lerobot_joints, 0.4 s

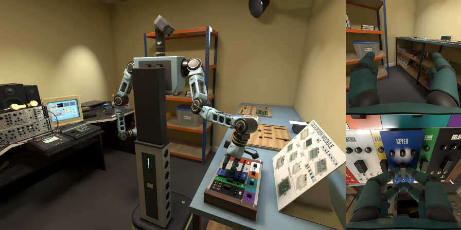R joints -34 14 124 61 11 -104 58, -274 -517 937, -2 25 -97, -100 6 3, 5, tips 19 -11 130, 19 11 130, -19 5 130, -19 -5 130. L joints -9 34 -79 38 48 96 89, 204 261 847, 83 -54 10, -55 -83 4, 112, tips 19 66 131, 19 -66 131, -19 -66 131, -19 66 131. Torso joints 882. Base. Camera -1007 -603 1401, 86 43 -28, 44 -90 -2
{"right_j1.pos": -34.1, "right_j2.pos": 14.3, "right_j3.pos": 124.0, "right_j4.pos": 61.5, "right_j5.pos": 11.4, "right_j6.pos": -103.6, "right_j7.pos": 58.0, "right_grip.pos": 5, "right_thumb_x.pos": 18.6, "right_thumb_y.pos": -11.1, "right_thumb_z.pos": 129.9, "right_index_x.pos": 18.6, "right_index_y.pos": 10.6, "right_index_z.pos": 129.8, "right_middle_x.pos": -18.6, "right_middle_y.pos": 4.6, "right_middle_z.pos": 130.5, "right_ring_x.pos": -18.6, "right_ring_y.pos": -5.1, "right_ring_z.pos": 130.3, "left_j1.pos": -8.9, "left_j2.pos": 34.3, "left_j3.pos": -79.2, "left_j4.pos": 37.5, "left_j5.pos": 47.5, "left_j6.pos": 96.0, "left_j7.pos": 88.6, "left_grip.pos": 100, "left_thumb_x.pos": 18.6, "left_thumb_y.pos": 66.1, "left_thumb_z.pos": 131.1, "left_index_x.pos": 18.6, "left_index_y.pos": -66.0, "left_index_z.pos": 131.1, "left_middle_x.pos": -18.6, "left_middle_y.pos": -66.0, "left_middle_z.pos": 131.1, "left_ring_x.pos": -18.6, "left_ring_y.pos": 66.1, "left_ring_z.pos": 131.0, "t1.pos": 881.6, "forward.pos": 0.0, "left.pos": 0.0, "turn_left.pos": 0.0}

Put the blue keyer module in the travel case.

{"right_j1.pos": -33.9, "right_j2.pos": 14.7, "right_j3.pos": 123.6, "right_j4.pos": 59.5, "right_j5.pos": 11.3, "right_j6.pos": -101.6, "right_j7.pos": 58.1, "right_grip.pos": 0, "right_thumb_x.pos": 18.7, "right_thumb_y.pos": 8.2, "right_thumb_z.pos": 120.5, "right_index_x.pos": 20.6, "right_index_y.pos": -20.5, "right_index_z.pos": 108.8, "right_middle_x.pos": -18.6, "right_middle_y.pos": -26.2, "right_middle_z.pos": 108.0, "right_ring_x.pos": -18.6, "right_ring_y.pos": 25.7, "right_ring_z.pos": 107.8, "left_j1.pos": -8.9, "left_j2.pos": 34.2, "left_j3.pos": -79.2, "left_j4.pos": 37.5, "left_j5.pos": 47.5, "left_j6.pos": 96.0, "left_j7.pos": 88.7, "left_grip.pos": 100, "left_thumb_x.pos": 18.6, "left_thumb_y.pos": 66.1, "left_thumb_z.pos": 131.0, "left_index_x.pos": 18.6, "left_index_y.pos": -66.1, "left_index_z.pos": 131.1, "left_middle_x.pos": -18.6, "left_middle_y.pos": -66.1, "left_middle_z.pos": 131.0, "left_ring_x.pos": -18.6, "left_ring_y.pos": 66.1, "left_ring_z.pos": 131.0, "t1.pos": 881.5, "forward.pos": 0.2, "left.pos": -0.2, "turn_left.pos": 0.0}
